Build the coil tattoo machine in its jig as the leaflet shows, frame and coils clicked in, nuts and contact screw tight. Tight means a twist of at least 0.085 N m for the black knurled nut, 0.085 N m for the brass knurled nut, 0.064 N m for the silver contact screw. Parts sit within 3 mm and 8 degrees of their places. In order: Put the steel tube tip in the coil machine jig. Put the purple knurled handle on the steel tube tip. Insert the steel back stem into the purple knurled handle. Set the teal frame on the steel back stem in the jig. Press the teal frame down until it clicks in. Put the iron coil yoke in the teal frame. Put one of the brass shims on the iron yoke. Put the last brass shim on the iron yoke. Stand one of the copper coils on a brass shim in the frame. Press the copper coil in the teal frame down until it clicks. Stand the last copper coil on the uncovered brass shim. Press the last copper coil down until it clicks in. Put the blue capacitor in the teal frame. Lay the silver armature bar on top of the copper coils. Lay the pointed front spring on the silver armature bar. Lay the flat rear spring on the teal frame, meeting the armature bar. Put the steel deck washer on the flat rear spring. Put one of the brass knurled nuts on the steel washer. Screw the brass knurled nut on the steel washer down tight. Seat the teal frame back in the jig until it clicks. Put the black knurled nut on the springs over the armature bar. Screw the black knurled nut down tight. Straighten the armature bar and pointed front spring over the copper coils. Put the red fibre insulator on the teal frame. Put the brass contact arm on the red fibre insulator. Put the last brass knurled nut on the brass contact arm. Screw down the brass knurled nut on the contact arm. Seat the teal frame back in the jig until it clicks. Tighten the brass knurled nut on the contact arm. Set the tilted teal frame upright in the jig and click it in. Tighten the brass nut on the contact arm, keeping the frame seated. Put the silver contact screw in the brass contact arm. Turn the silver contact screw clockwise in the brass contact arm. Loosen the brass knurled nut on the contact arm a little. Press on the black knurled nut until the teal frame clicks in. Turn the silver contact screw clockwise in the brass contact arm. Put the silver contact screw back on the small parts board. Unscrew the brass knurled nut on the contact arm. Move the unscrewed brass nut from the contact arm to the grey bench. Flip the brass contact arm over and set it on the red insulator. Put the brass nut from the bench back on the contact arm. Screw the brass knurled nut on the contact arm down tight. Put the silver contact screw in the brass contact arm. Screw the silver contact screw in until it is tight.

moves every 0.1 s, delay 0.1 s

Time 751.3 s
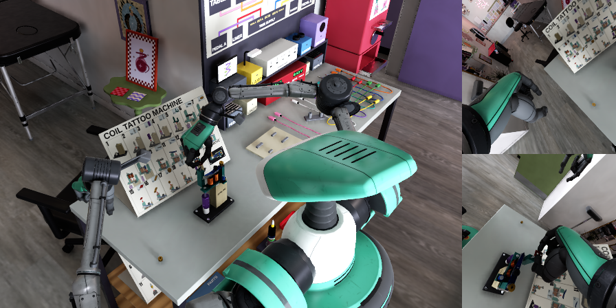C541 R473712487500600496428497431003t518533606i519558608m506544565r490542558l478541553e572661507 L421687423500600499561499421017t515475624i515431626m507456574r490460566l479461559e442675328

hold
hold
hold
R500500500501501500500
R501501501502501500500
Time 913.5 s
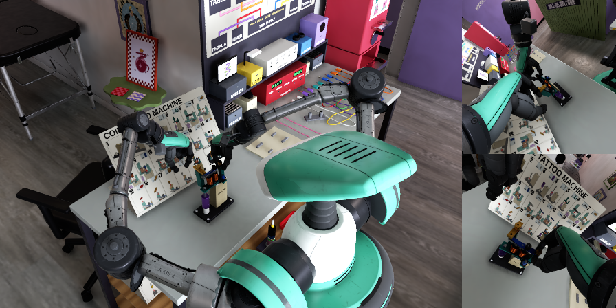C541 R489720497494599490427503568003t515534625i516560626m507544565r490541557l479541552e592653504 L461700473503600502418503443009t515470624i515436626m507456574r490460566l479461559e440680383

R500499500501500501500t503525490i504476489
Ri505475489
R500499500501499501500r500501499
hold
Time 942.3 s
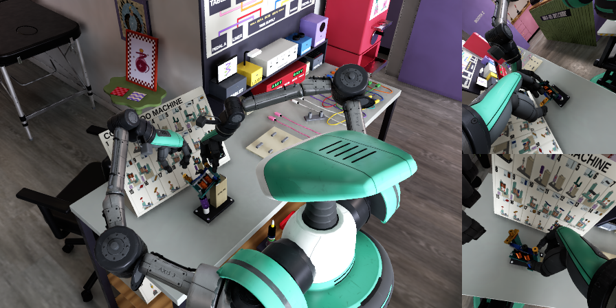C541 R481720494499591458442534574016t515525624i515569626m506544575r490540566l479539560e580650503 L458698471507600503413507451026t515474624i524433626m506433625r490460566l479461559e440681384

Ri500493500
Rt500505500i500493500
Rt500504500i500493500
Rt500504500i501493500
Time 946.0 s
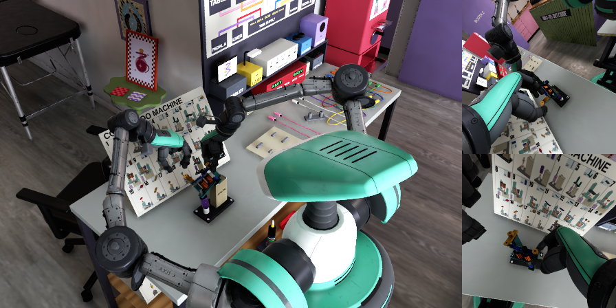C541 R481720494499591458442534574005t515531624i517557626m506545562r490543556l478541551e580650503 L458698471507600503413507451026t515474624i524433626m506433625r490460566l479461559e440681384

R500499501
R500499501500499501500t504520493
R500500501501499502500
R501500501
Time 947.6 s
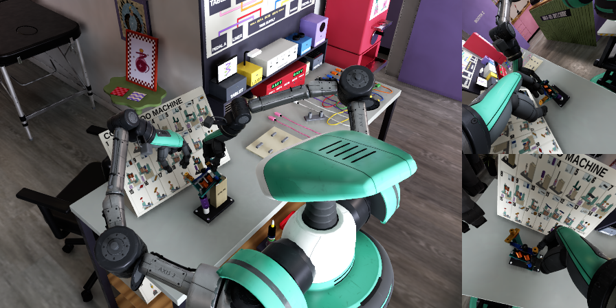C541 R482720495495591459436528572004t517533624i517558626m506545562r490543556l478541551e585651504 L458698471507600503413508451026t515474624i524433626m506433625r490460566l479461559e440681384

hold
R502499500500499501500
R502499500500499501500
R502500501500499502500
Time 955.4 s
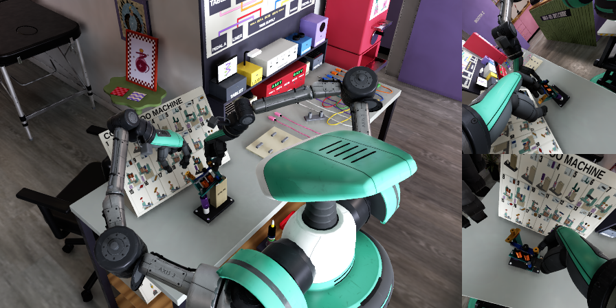C541 R483719495492591460434525571004t516533624i516558626m506545562r490543556l478541551e588653504 L458698471507600503413507451026t515474624i524433626m506433625r490460566l479461559e440681384

Rt499517494
hold
hold
hold
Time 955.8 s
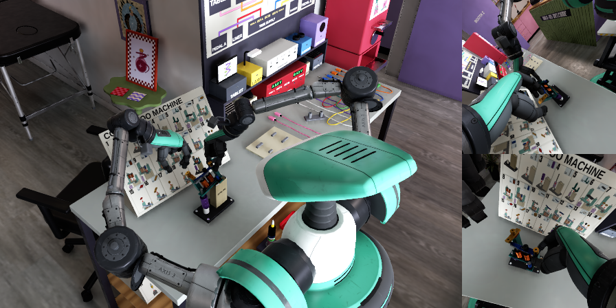C541 R483719495492591460434525571004t516533624i516558626m506545562r490543556l478541551e588653504 L458698471507600503413507451026t515474624i524433626m506433625r490460566l479461559e440681384

hold
hold
hold
hold
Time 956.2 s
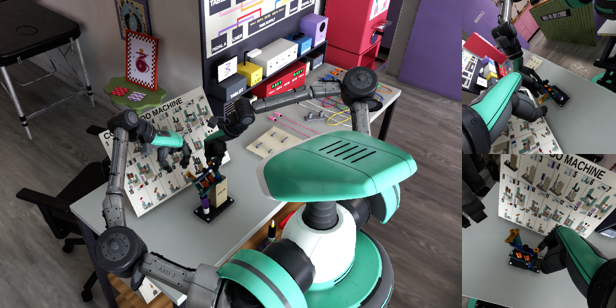C541 R483719495492591460434525571004t516533624i516558626m506545562r490543556l478541551e588653504 L458698471507600503413507451026t515474624i524433626m506433625r490460566l479461559e440681384

hold
hold
hold
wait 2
Rt500518494i504479491
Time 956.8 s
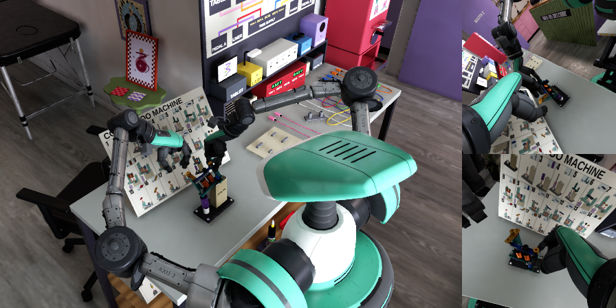C541 R483719495492591460434525571004t516533624i516558626m506545562r490543556l478541551e588653504 L458698471507600503413507451026t515474624i524433626m506433625r490460566l479461559e440681384

Rt500519493i504478490
R501500500501499501500
Rt500520493
R501499500501499502500
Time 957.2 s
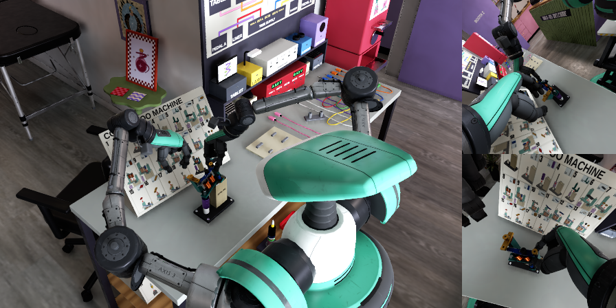C541 R483720495492591460433524570004t514532624i521556626m506545562r490543556l478541551e588653504 L458698471507600503413507451026t515474624i524433626m506433625r490460566l479461559e440681384

R501499500t502521493
R501499500500499502500
Rt503521493
R502500501501499502500
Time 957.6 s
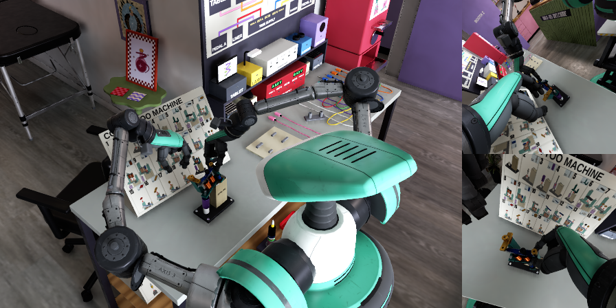C541 R484720495490591461432523570004t515532624i522556626m506545562r490543556l478541551e589653505 L458698471507600503413508451026t515474624i524433626m506433625r490460566l479461559e440681384

hold
R502499500501499501500t503521492
R501499500500499501500
R501500500501499502500
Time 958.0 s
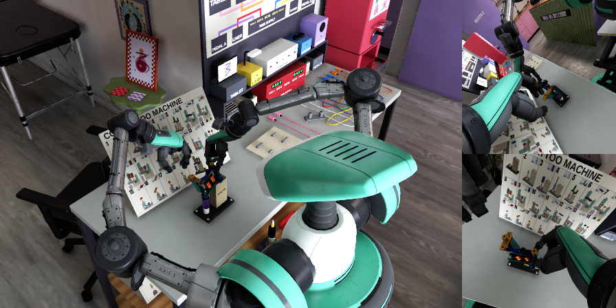C541 R484720495489592462431521570003t516533624i522557626m506545562r490543556l478541551e590654505 L458698471507600503413507451026t515474624i524433626m506433625r490460566l479461559e440681384

R502500500t504521492i498479490
R502499500501499502500
R502500500
R502500501500499501500t504520493i501479491
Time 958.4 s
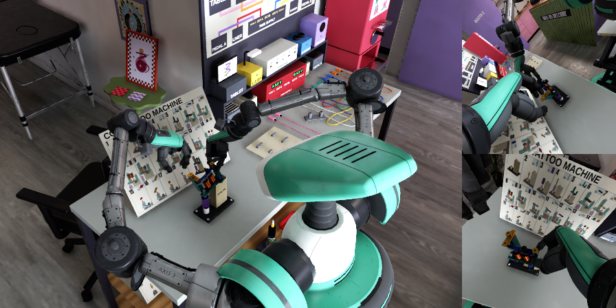C541 R484720495487592463430518569004t516533624i518557626m506545562r490543556l478541551e592654505 L458698471507600503413507451026t515474624i524433626m506433625r490460566l479461559e440681384

R502500501500499501500
R501500500501499502500
R501499500i493478489
R501499500t504521493i491478489
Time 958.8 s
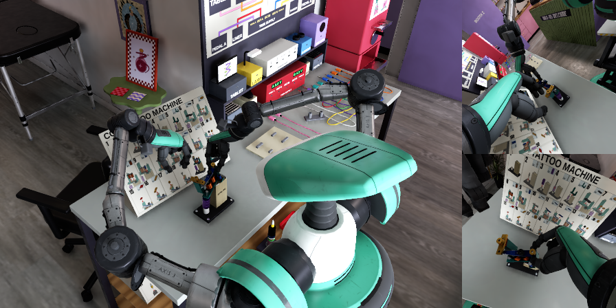C541 R485720495486592463429517568003t518532624i529554625m506545562r490543556l478541551e593655505 L458698471507600503413507451026t515474624i524433626m506433625r490460566l479461559e440681384

R501500501500499501500t506522492i495478489
R501500501501499502500t509522492i501481491
R502501500t504522492i503482492
R502500500501499501500
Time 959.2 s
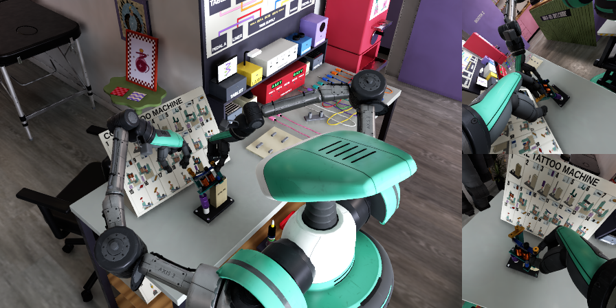C541 R485720495485592464428515568004t521532624i516557625m506545562r490543556l478541551e594655505 L458698471507600503413508451026t515474624i524433626m506433625r490460566l479461559e440681384

R502500500500499501500t499521492
hold
R501500500501500501500
R501500500501499502500
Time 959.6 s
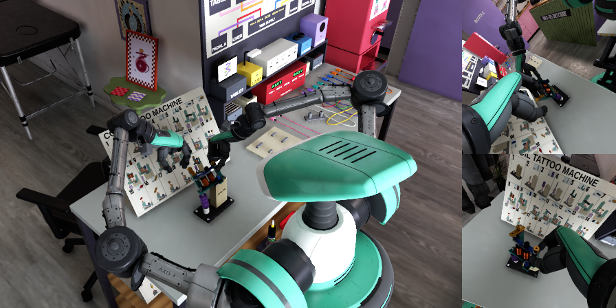C541 R486720495484592464427514567003t521533624i516558625m506545562r490543556l478541551e595656505 L458698471507600503413507451026t515474624i524433626m506433625r490460566l479461559e440681384

R502500500t498520493i504479491
hold
R501500500501500501500
hold
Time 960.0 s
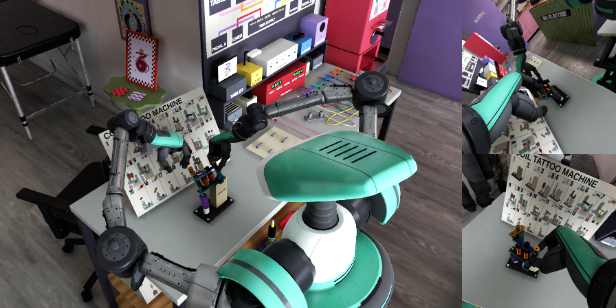C541 R486720495483592464426512567004t520533624i516558625m506545562r490543556l478541551e596657505 L458698471507600503413507451026t515474624i524433626m506433625r490460566l479461559e440681384

hold
hold
Rt498520493
R501500501500499500500
R501500501501499501500
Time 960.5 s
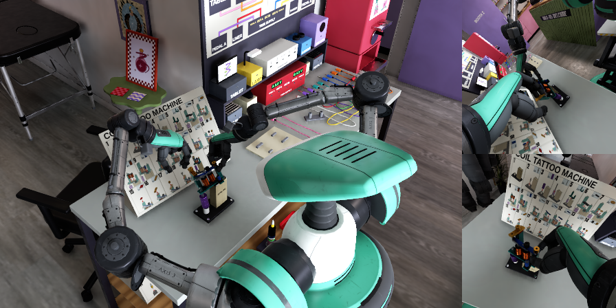C541 R486720495482592465426511567004t520533624i516558625m506545562r490543556l478541551e597657505 L458698471507600503413507451026t515474624i524433626m506433625r490460566l479461559e440681384

R501500500501499501500t497520493
R501500500501499501500
R501500500501498501500
hold
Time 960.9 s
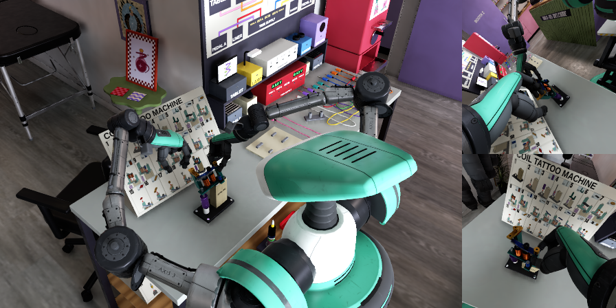C541 R486720495481592466425509566004t517533624i516558625m506545562r490543556l478541551e598657505 L458698471507600503413507451026t515474624i524433626m506433625r490460566l479461559e440681384

R501500500501499501500
hold
R501500500501499501500
R501500500
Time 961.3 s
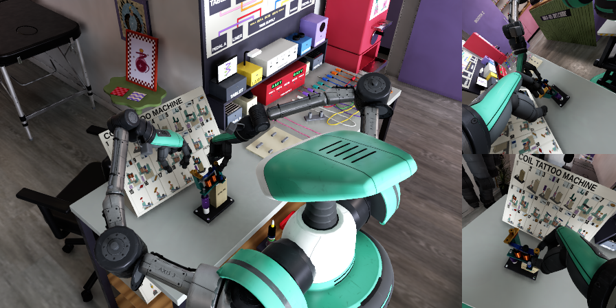C541 R486720495481592467424507564004t515533624i516558625m506545562r490543556l478541551e598658505 L458698471507600503413507451026t515474624i524433626m506433625r490460566l479461559e440681384

R501500500501499501500
R501500500501499501500
hold
R501500501501498500500
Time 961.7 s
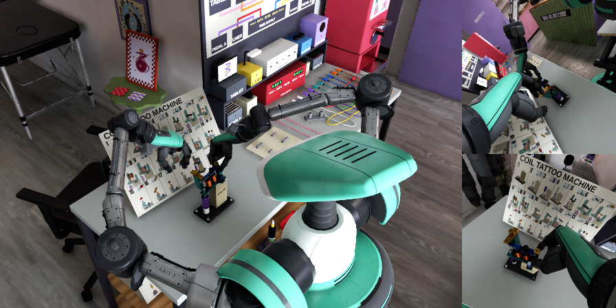C541 R487720495480592467423506563004t515532624i516558625m506545562r490543556l478541551e599659505 L458698471507600503413507451026t515474624i524433626m506433625r490460566l479461559e440681384

R501500501501498501500
Rt503521492
R501500500501499501500
hold
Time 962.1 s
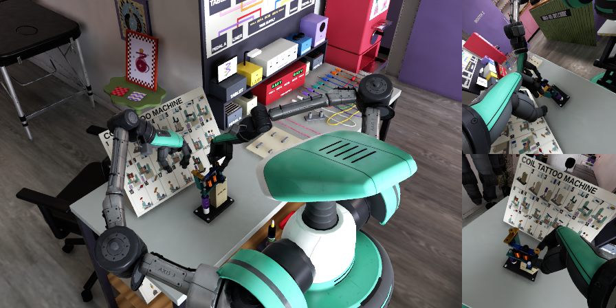C541 R487720496479592468422504562004t515532624i516558625m506545562r490543556l478541551e600659505 L458698471507600503413507451026t515474624i524433626m506433625r490460566l479461559e440681384

R501500500501499501500
hold
R501500500501499501500
hold
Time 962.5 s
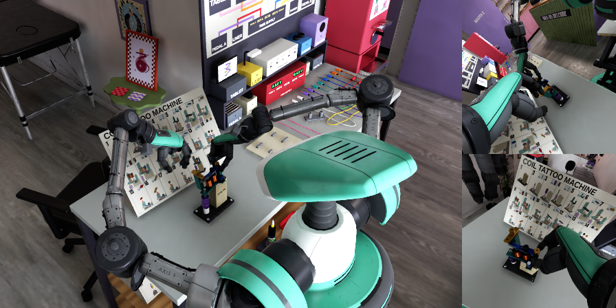C541 R487720496479593469421502561004t515533624i516558625m506545562r490543556l478541551e601660505 L458698471507600503413507451026t515474624i524433626m506433625r490460566l479461559e440681384

R501500500501498500500
R501499501501498501500
hold
R501500500501499501500
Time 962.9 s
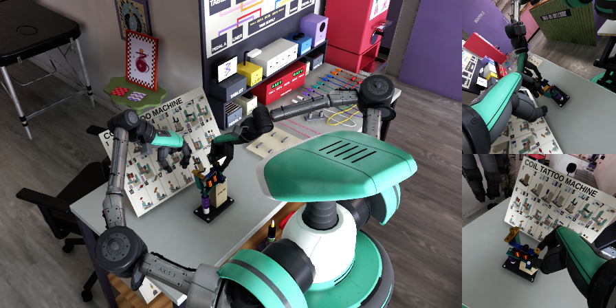C541 R487720496478593470419501559004t516533624i516558625m506545562r490543556l478541551e602660505 L458698471507600503413508451026t515474624i524433626m506433625r490460566l479461559e440681384

hold
R501500500501499501500
R501500500501499501500
hold
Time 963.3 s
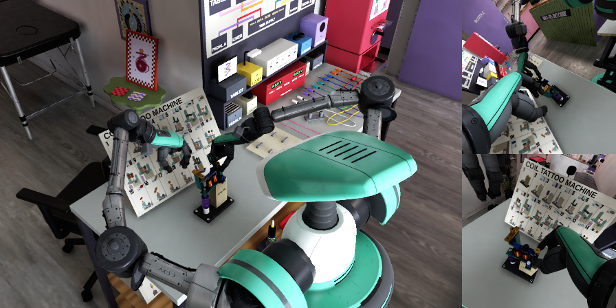C541 R487721496478593470419499558004t516533624i516558625m506545562r490543556l478541551e602661505 L458698471507600503413507451026t515474624i524433626m506433625r490460566l479461559e440681384

R502500500501499500500
R502500500501499501500
R502500500501498501500
hold
